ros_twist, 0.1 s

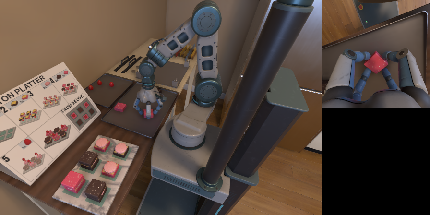R 294 -116 28, 0 0 -100, 90 43 0, 51, tips 0 -35 158, 35 0 157, 0 36 157, -35 0 157. Base. Camera 19 500 645, 24 -72 -66, -93 -36 5

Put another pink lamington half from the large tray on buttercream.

twist: {linear: {x: 0.000, y: 0.000, z: 0.000}, angular: {x: 0.00, y: 0.00, z: 0.00}}
gripper: {position: 0.042}
thumb: {thumb_x: 0.000, thumb_y: 0.023, thumb_z: 0.000}
index: {index_x: -0.018, index_y: 0.000, index_z: 0.000}
middle: {middle_x: 0.000, middle_y: -0.018, middle_z: 0.000}
ring: {ring_x: 0.018, ring_y: 0.000, ring_z: 0.000}
cmd_vel: {linear: {x: 0.000, y: 0.000}, angular: {z: 0.00}}
